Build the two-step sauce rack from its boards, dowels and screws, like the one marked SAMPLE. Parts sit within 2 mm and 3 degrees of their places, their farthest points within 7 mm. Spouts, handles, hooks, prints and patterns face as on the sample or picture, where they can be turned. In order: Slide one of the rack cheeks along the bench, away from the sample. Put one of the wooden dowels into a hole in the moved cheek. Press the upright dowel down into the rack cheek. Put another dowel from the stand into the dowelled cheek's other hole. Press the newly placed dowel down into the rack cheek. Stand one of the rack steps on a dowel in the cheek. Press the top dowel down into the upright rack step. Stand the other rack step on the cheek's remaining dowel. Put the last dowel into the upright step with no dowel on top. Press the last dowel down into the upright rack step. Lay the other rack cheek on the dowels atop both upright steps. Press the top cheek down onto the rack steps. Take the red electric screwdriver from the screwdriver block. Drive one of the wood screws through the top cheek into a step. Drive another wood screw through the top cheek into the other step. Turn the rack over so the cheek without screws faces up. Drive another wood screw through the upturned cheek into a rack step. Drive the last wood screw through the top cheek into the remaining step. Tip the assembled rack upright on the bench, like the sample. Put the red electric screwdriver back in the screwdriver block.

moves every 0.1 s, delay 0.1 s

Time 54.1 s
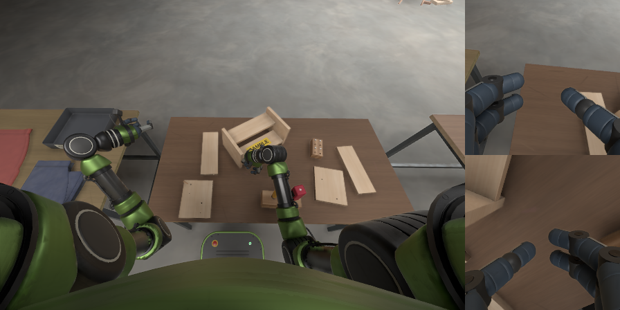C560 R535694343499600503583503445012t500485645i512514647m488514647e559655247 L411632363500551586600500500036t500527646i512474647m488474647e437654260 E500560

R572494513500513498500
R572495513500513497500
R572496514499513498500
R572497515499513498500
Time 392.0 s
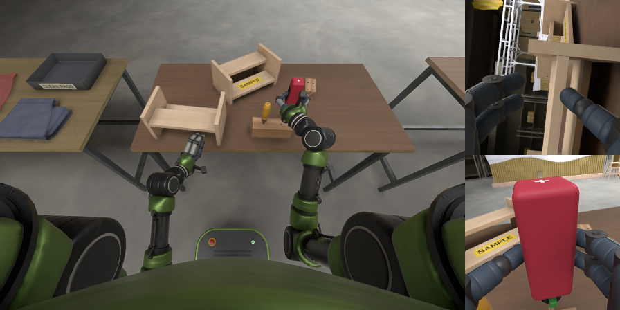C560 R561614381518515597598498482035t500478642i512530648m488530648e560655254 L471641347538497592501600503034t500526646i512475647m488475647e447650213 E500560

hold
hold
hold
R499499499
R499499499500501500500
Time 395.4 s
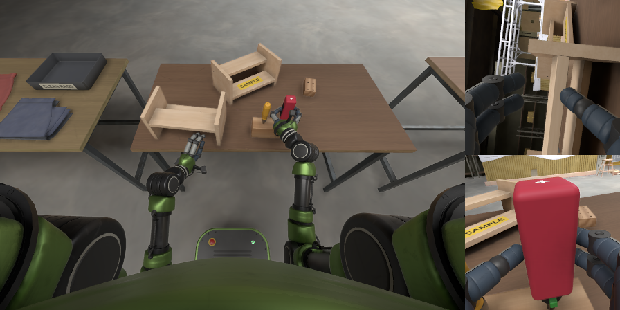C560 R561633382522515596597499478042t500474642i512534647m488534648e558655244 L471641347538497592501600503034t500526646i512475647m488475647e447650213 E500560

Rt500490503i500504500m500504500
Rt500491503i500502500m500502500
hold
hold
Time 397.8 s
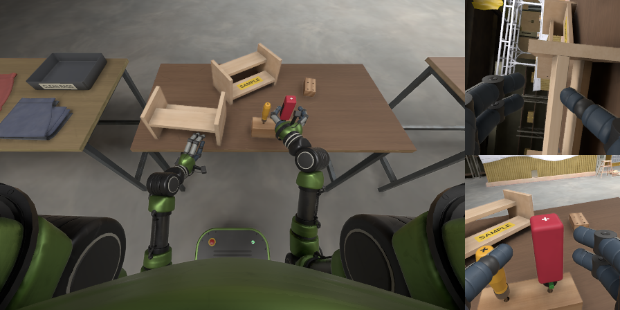C560 R557619367522515596597499478057t500462645i512538647m488536646e558655236 L471641347538497592501600503034t500526646i512475647m488475647e447650213 E500560

hold
hold
hold
hold
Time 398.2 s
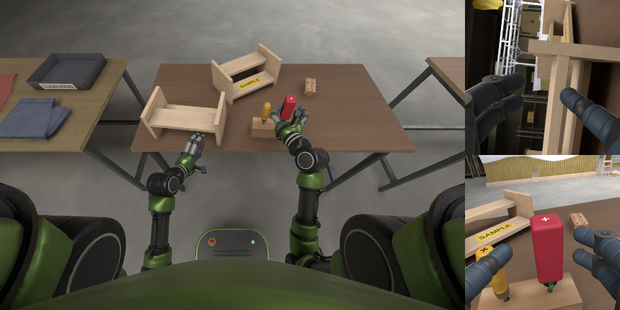C560 R557619367522515596597499478057t500462645i512538647m488536646e558655236 L471641347538497592501600503034t500526646i512475647m488475647e447650213 E500560

hold
hold
hold
hold
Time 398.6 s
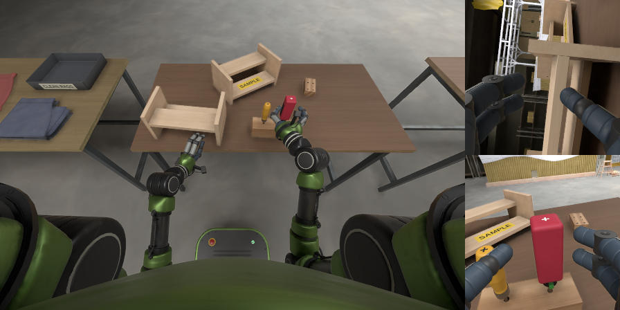C560 R557619367522515596597499478057t500462645i512538647m488536646e558655236 L471641347538497592501600503034t500526646i512475647m488475647e447650213 E500560

done
